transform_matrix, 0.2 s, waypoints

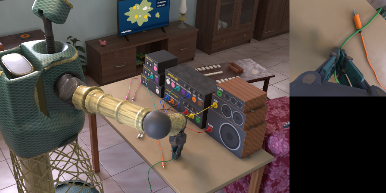R 520 -481 20, -1 0 -100, -31 95 0, 2. Base. Camera -526 -1670 1350, 49 70 -52, 83 -56 1
matrix: -0.952 -0.306 -0.008 0.520 -0.306 0.952 -0.005 -0.481 0.009 -0.002 -1.000 0.020; gripper: 0.002
base: 0.000 0.000 0.000

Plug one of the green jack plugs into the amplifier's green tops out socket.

gripper: 0.000
